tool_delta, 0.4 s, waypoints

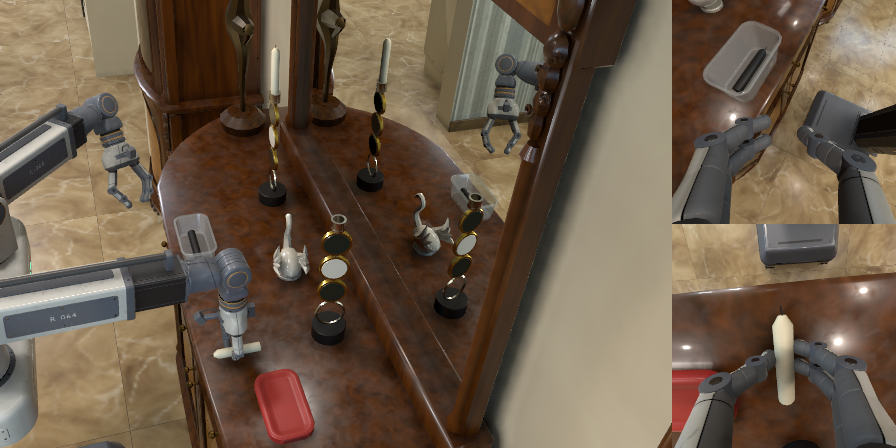R -134 1277 1111, 0 100 1, -31 -1 95, 14, tips 0 -15 144, 12 16 146, -12 16 146. L -427 1196 1526, 37 82 -44, -74 -2 -67, 28, tips 0 23 146, 12 -22 147, -12 -21 146. Camera 1309, 5 63 77, 100 -7 0

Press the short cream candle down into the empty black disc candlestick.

R478504420477499543486t500527484i500476489m500476489 L500499501500500500501t500500500i500500500m500500500
